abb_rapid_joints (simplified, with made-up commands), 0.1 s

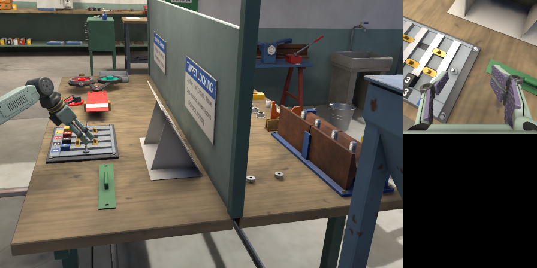R joints 69 95 -74 121 -94 71 31, 744 6 116, 51 24 -83, 42 -91 -1, 85. Torso joints 605. Base. Camera 827 -1459 675, 23 90 -36, 97 -24 3
MoveAbsJ [68.6,94.6,-73.9,121.3,-94.1,71.2,30.8], v10, fine, tool0;
g_MoveTo 85.3;
Set_torso [604.9];
Set_base [0.0,0.0,0.0];

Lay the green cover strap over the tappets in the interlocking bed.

MoveAbsJ [73.7,94.6,-74.2,120.2,-96.1,71.6,32.4], v400, fine, tool0;
g_MoveTo 112.4;
